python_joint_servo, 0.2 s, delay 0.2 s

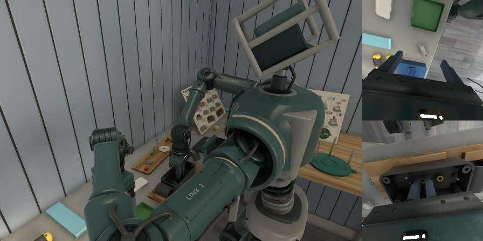R joints 99 3 -123 105 -89 56 -87, 341 20 884, -1 0 -100, -8 100 0, 14. L joints 123 88 -121 126 -87 91 -51, 327 366 1028, 0 0 -100, -100 -1 0, 99. Torso joints 446. Base. Camera -48 632 1494, 48 -76 -43, -84 -54 1
right.servo_j([1.721, 0.060, -2.148, 1.825, -1.552, 0.983, -1.512])
right.gripper.move(0.014)
left.servo_j([2.151, 1.528, -2.110, 2.206, -1.522, 1.590, -0.893])
left.gripper.move(0.099)
torso.move(0.446)
base.move(0.000, 0.000, 0.000)

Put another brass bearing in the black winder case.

right.servo_j([1.719, 0.059, -2.150, 1.824, -1.554, 0.981, -1.511])
right.gripper.move(0.029)
